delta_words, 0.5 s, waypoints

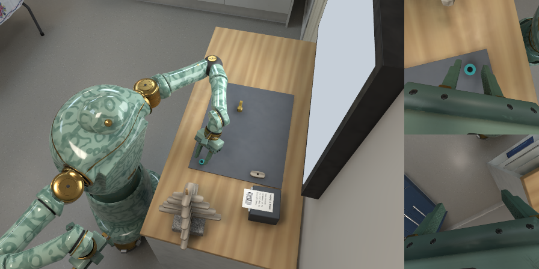R -360 1118 242, 0 100 0, 57 0 82, 110. L -15 1192 660, -33 87 -38, -76 0 65, 40. Base. Camera 1239, -1 84 55, 100 1 0

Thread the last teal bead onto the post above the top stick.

R right 0 L left 1 down 24 away 1 tipaway 0 B500500500
